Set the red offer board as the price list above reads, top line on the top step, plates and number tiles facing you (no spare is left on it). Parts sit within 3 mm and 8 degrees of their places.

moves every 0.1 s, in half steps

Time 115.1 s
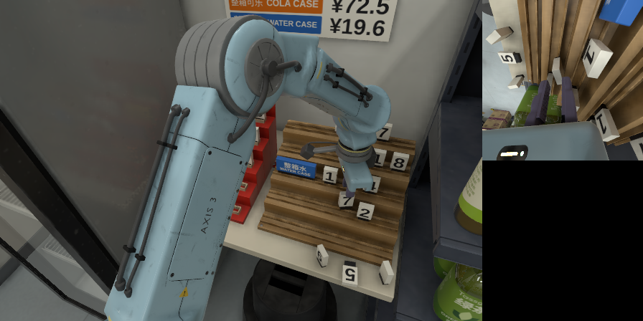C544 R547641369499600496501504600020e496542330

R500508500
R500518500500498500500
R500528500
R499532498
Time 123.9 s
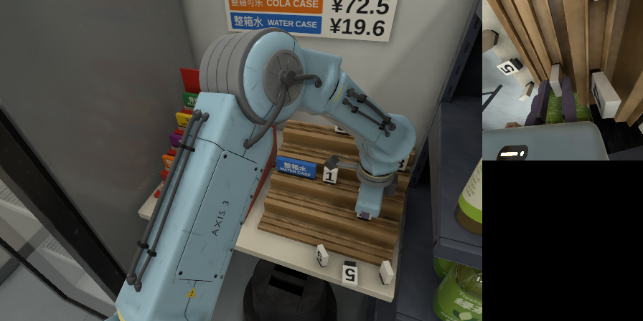C544 R556650361500600499540501592020e501547331

R497508497
hold
hold
hold
hold
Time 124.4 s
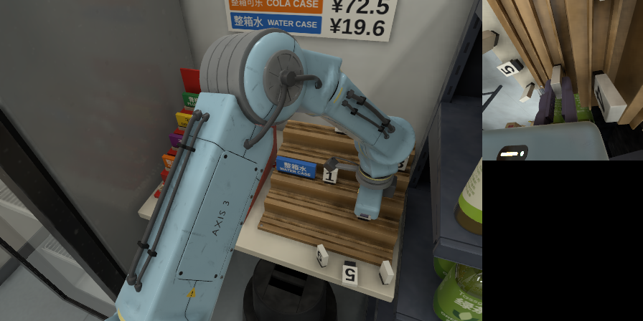C544 R556651360500600499540501592011e501547331

R500496500
R500488500
R496480501
R478478510
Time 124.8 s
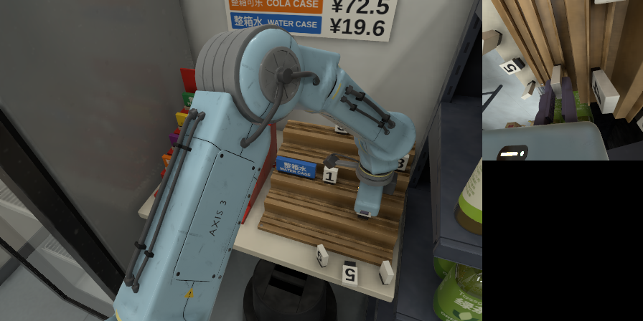C544 R555648361500600499540500592011e500546331

R456478521
R430482530
R408488539
R392490547
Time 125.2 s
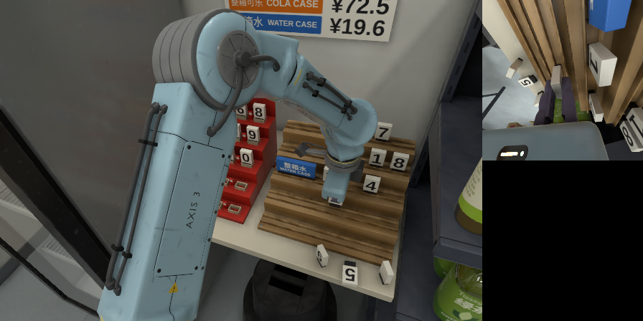C544 R538644368500600499540500592011e489541332

R388492548
R386492549
R385492552
R383492552
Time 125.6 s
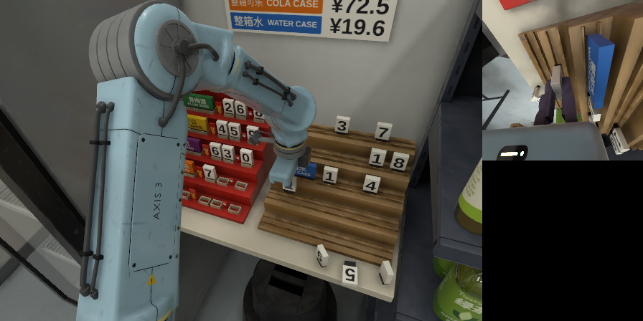C544 R513643379500600499540501592011e473539334

R384492550
R386492549
R387494551
R395500546
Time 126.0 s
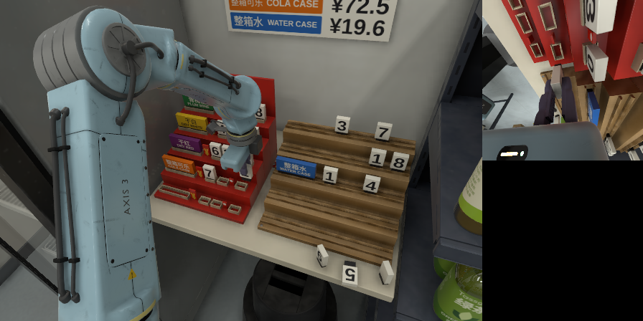C544 R488641390501600499540501592011e457539335

R408506541
R430514530
R454520519
R480522510
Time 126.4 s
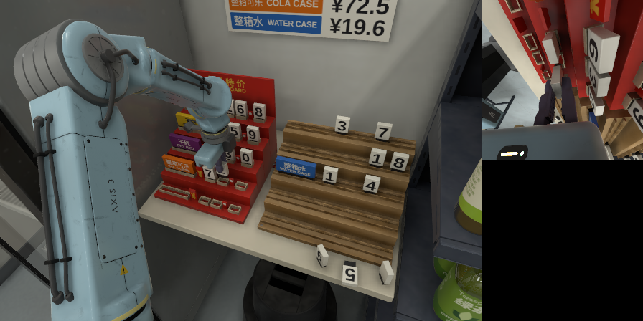C544 R474645396501600499540501592011e448543338

R493520503
R498514501
hold
hold
hold
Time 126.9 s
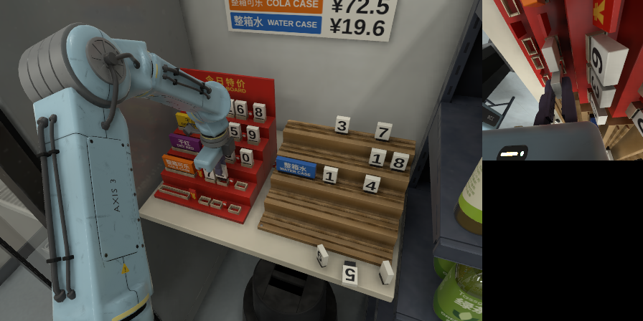C544 R474647396500600499540501592011e447544339

R500504500
R500508500
R500512500
R500514500
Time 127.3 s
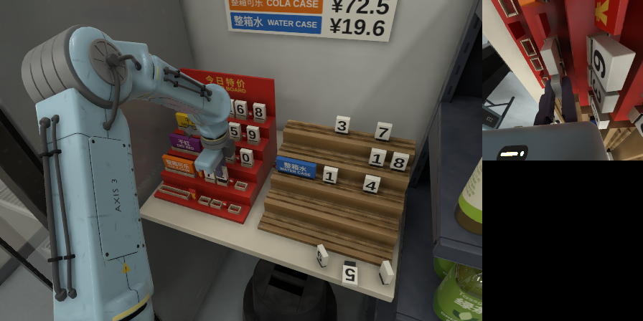C544 R474649396500600499540501592011e447545340

R500514500
R500512500
R500508500
hold
hold
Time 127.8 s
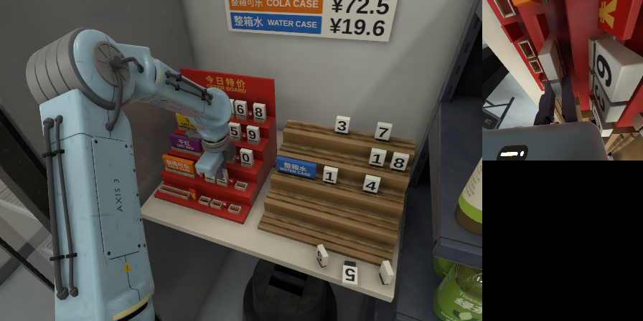C544 R474651396500600499540501592011e448546341

R500502500500500500510
R500502500500500500509
hold
hold
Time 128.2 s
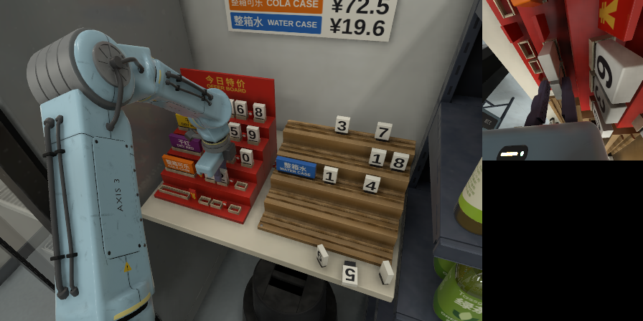C544 R474651396500600499540501592020e448546341

R501496502
R501492502
R501484502
R501474502
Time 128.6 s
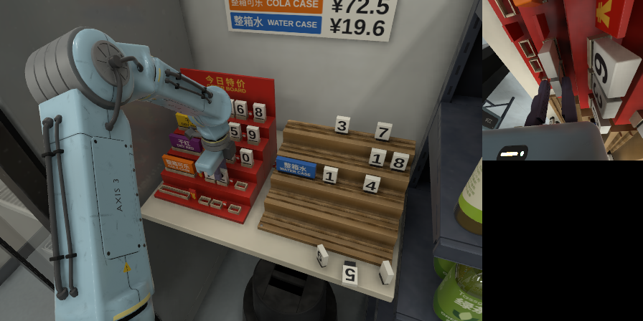C544 R474649396500600499540501592020e448546340

R502464499
R504454494
R513450484501504502500
R526456473502506506500
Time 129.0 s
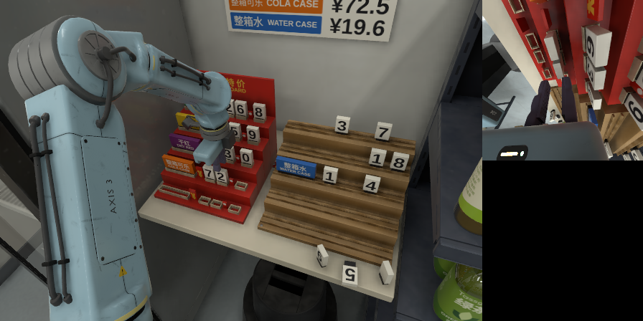C544 R475640395500600500541501591020e448540336

R545472453507514512519
R563486434512528521500
R570496425517538528500
R570504425522542530500
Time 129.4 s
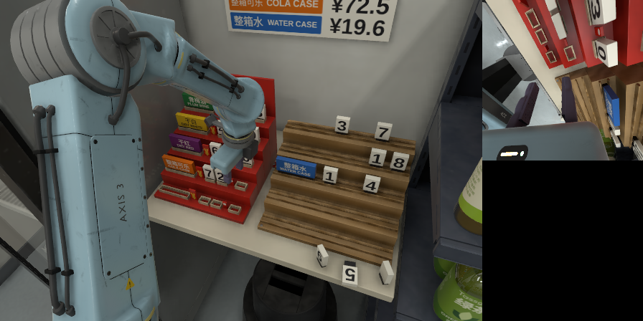C544 R487636382486599510558500582039e462531326

R571508427526544531500
R571510427528544528500e587480453
R568512430529542526500
R567514432532542522500
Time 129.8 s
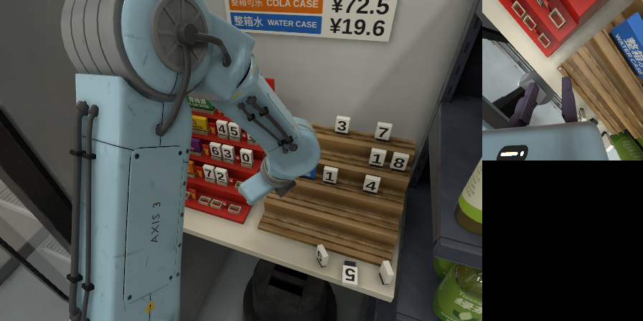C544 R502638366473589537581501558039e481526316

R572516430533544520500
R571518433536544516500
R575522432540548515500
R577524431542548510500
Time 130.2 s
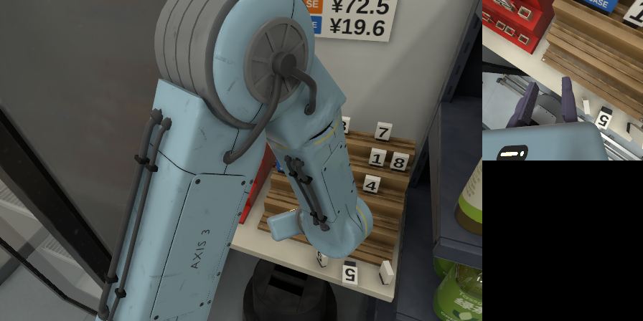C544 R519642351481571568597501526039e501529308

R577528433543546505500
R581532431543546501500
R577534433542546499500
R572542435535540497500
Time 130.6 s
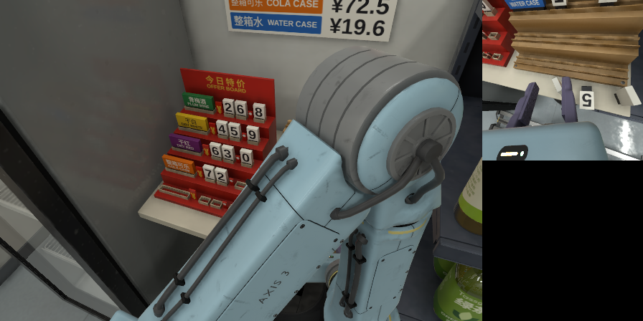C544 R536649336508545589600501490039e528545301

R564548442526528495500
R542546463514516497500
R521542482506506498500
R509534495502502499500
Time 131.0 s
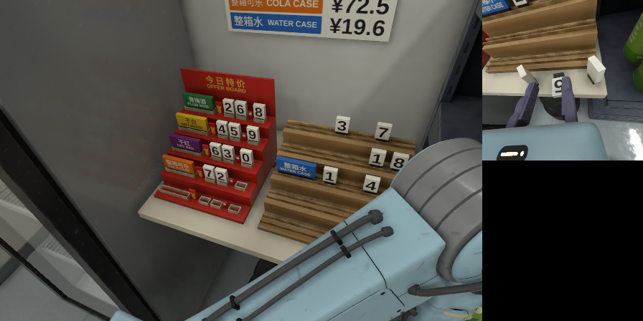C544 R546659327523533592597500476039e545562291

R505526496
R499514498
hold
hold
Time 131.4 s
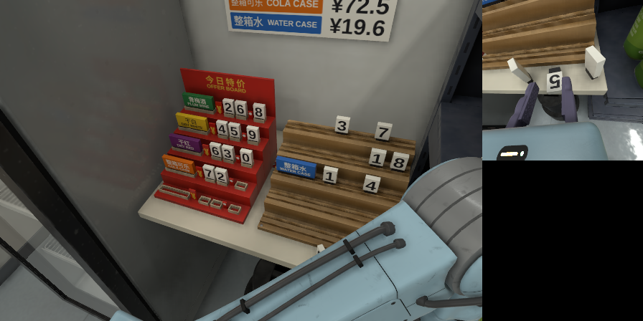C544 R546662326523533592597501475039e548566291

hold
R502508506
R504516511
R503522514
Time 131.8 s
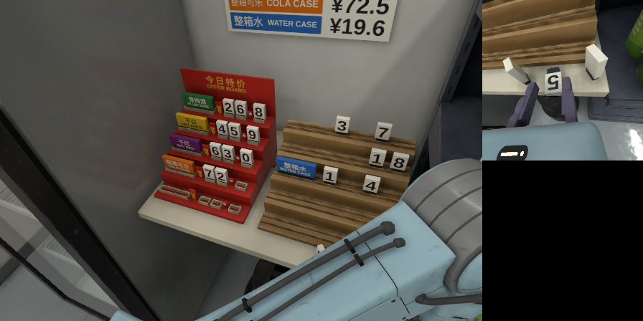C544 R547665328523533592597501475039e548567292

R503522514
R502516512
R498512507
R497506503
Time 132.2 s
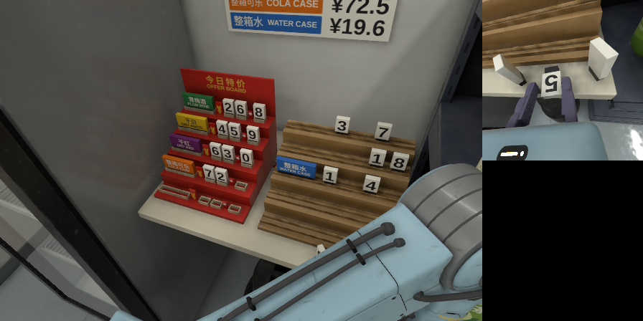C544 R547668330523533592597501475039e549571294

R497504503500500500484
hold
hold
hold
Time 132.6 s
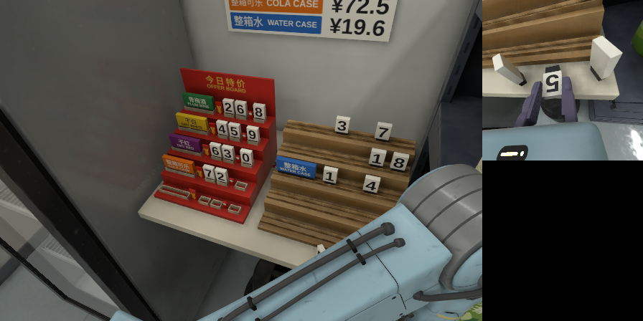C544 R547668330523533592597501475030e549572295

hold
hold
R499498498500500500490
hold
R500496500
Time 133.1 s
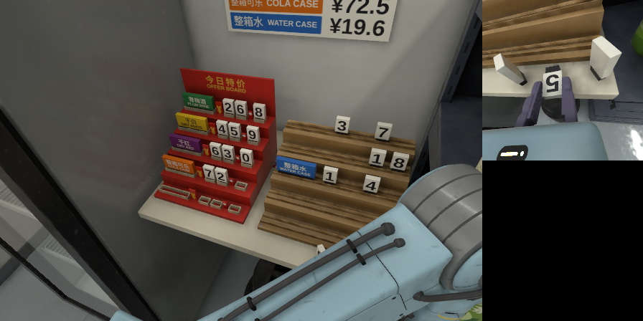C544 R546668330523533592597501475030e549572295

R500488500
R498476501
R497460503499498498500
R491444510499494496500
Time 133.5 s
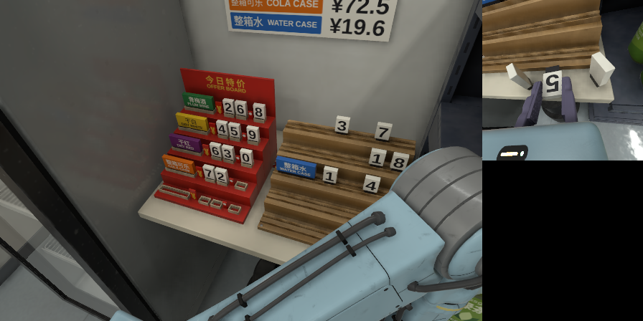C544 R546661331522533592597500476030e546566295

R474436521494482485500
R461436532490470472500
R458446537485460465500
R460458536483454461500
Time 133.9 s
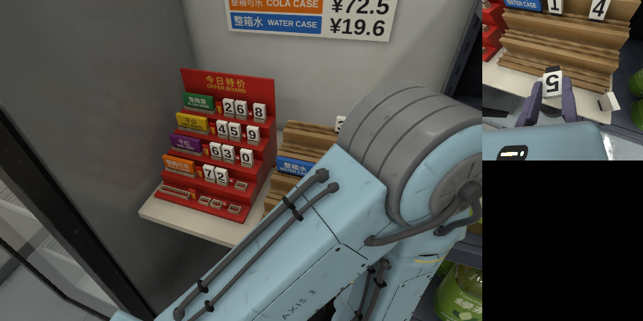C544 R538648337507538592597477502030e533549299

R460468536483452459500
R458470537483452459500
R456472538482452458500
R455474538484452457500
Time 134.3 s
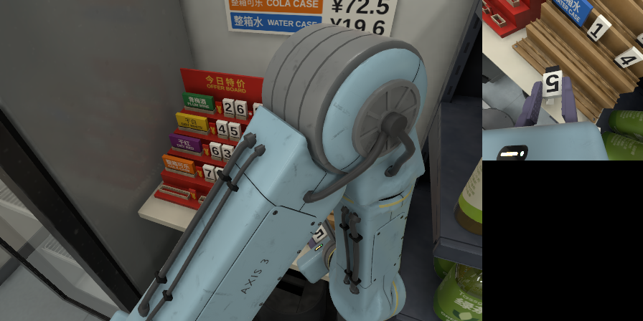C544 R528642346488551585577451540030e518538304

R455478538485454459500
R453480539485452459500
R451482542485452459500
R453484541485454459500
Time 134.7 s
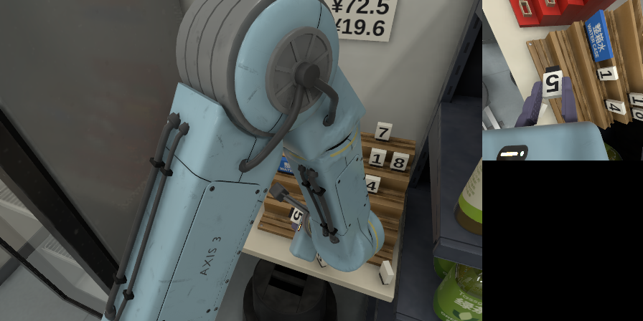C544 R518638354478566572539438569030e503529307

R452488543484452457500
R452492543484452457500
R452496543486454458500
R454498543486454458500
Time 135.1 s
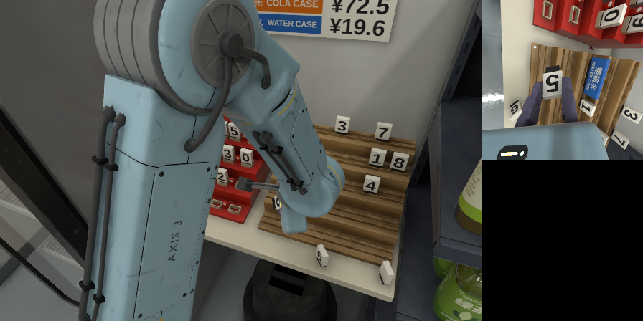C544 R507636364479581555490442581030e489525309

R452500543486452458500
R454504543486454458500
R456508542488454456500
R456510542488452456500
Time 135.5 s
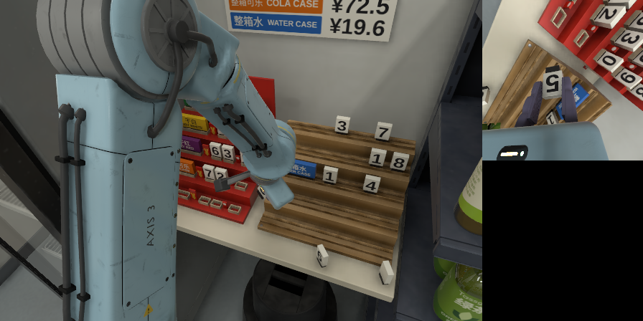C544 R497638373490591541445461573030e477524314

R456512542486452458500
R457514544488454457500
R454516547488456457500
R451520550490458461500
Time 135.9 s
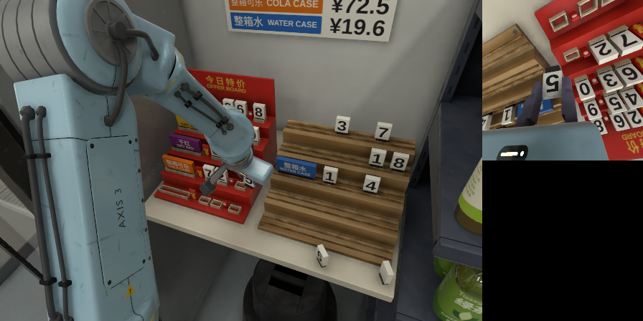C544 R487641383507595531414490550030e461528322

R457522546495472474500
R470520535497484486500
R484520521498494494500
R492520512
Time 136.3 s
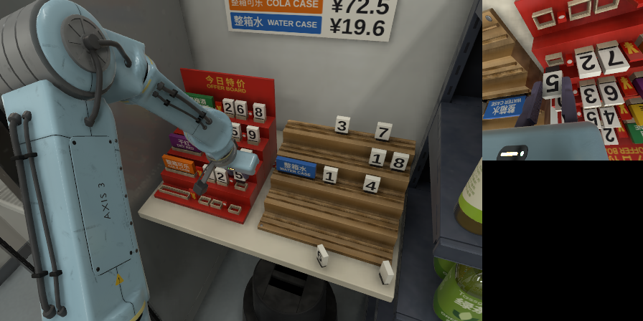C544 R482646390513594530408500540030e450534329

R497514503
hold
R499500498
hold
R500500500
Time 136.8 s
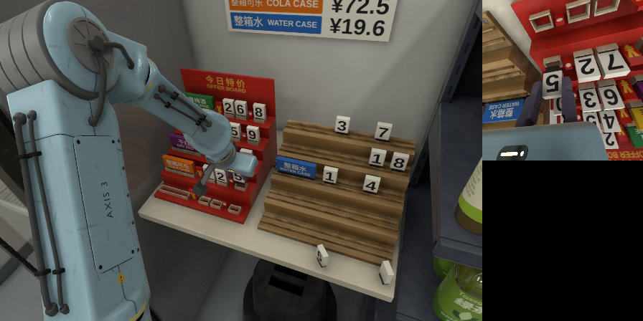C544 R481647390513594530409500540030e450535330

R500506500
R500512500
R500516500
R500516500
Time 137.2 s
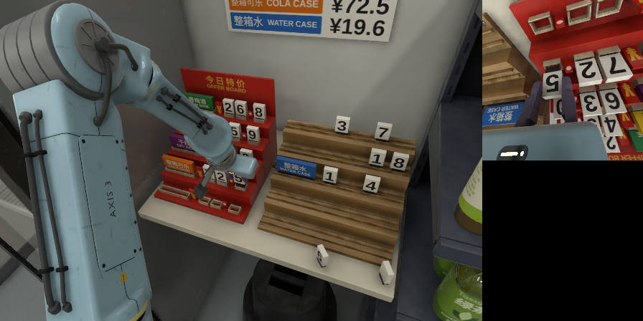C544 R481649390513594530409500541030e451536331

R500514500
R499512498
R499506498
hold
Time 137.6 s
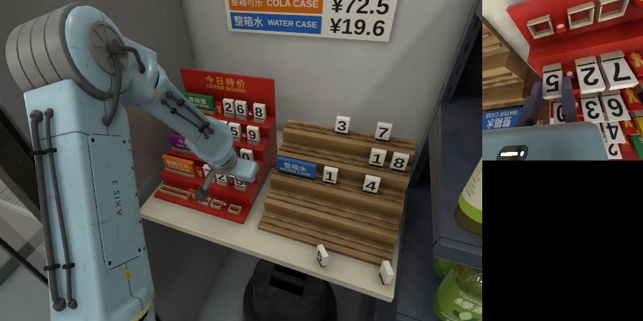C544 R481651390513594530409500540030e452537333

hold
R497502499498500501510
R497502499498500501509
R500500500
